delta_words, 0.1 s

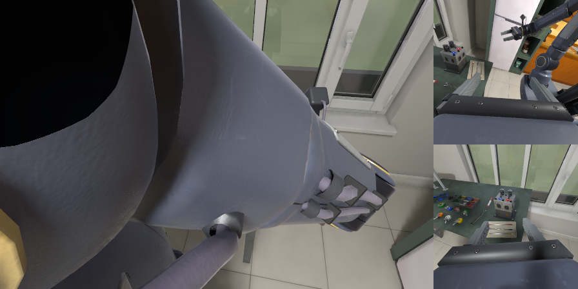R 100 322 341, -15 42 89, 98 -4 18, 75. L -356 240 392, 90 39 -20, -13 -19 -97, 110. Camera 626, -3 73 69, 100 4 0

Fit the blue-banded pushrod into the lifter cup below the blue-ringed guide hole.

R right 5 down 21 away 36 tipnear 2 ccw 9 tipright 3 close 6 L right 0 tipaway 0
